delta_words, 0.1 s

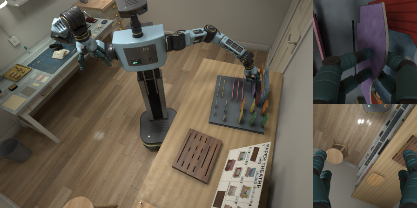R -357 533 676, 0 100 0, 100 0 6, 112, tips 19 -66 131, 19 66 131, -19 66 131, -19 -66 131. L 586 1061 956, 40 91 -14, 86 -42 -28, 0, tips 19 18 132, 19 4 124, -19 4 124, -19 18 131. Base. Camera 1162, -10 79 60, 99 13 0

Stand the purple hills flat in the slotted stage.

R right 0 tipaway 0 L right 0 open 1t500492496i500505497m500504498r500492498 B500500500
